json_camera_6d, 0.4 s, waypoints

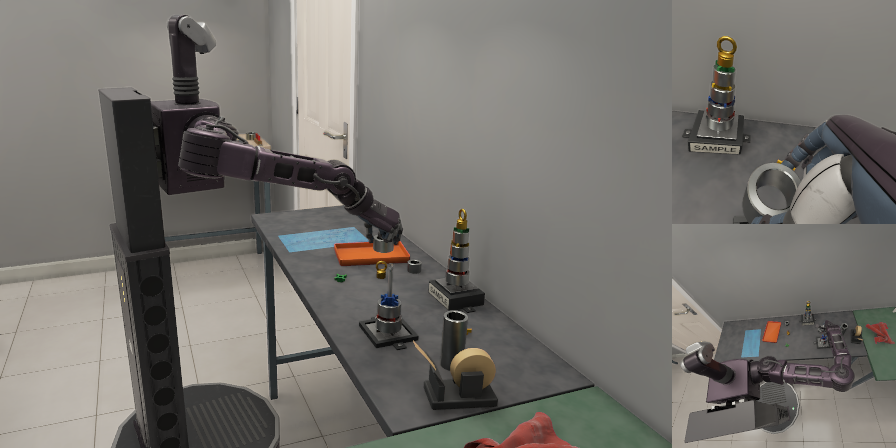R 108 35 1267, 5 74 67, 99 6 -14, 27, tips 13 11 104, 12 63 105, 6 38 52, -8 36 47, -19 35 42. Base. Camera 1478, 1 -94 -34
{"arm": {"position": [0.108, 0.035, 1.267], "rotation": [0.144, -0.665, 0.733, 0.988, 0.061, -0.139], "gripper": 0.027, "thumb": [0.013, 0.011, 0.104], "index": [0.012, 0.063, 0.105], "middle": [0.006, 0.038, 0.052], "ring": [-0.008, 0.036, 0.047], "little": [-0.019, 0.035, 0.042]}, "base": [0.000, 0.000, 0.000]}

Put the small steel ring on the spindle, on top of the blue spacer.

{"arm": {"position": [0.120, 0.056, 1.237], "rotation": [0.307, -0.646, 0.698, 0.945, 0.119, -0.306], "gripper": 0.012, "thumb": [0.015, 0.035, 0.099], "index": [0.016, 0.039, 0.099], "middle": [0.006, 0.038, 0.052], "ring": [-0.008, 0.035, 0.047], "little": [-0.018, 0.035, 0.042]}, "base": [0.000, 0.000, 0.000]}
